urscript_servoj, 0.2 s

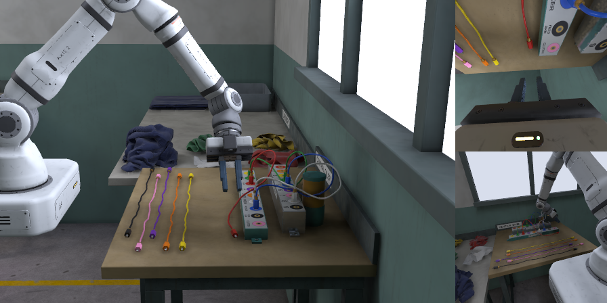R joints -10 37 107 -53 54 -45, 586 -57 986, 6 -64 -76, 100 7 2, 22. Torso joints 569. Camera 532 -1305 1420, 3 96 -27, 100 -3 0
servoj([-0.1663, 0.6488, 1.8653, -0.9204, 0.9396, -0.7797])
rq_move(203)
set_torso([0.569])

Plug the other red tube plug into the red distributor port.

servoj([-0.1602, 0.7092, 1.8563, -0.9475, 0.9110, -0.7645])
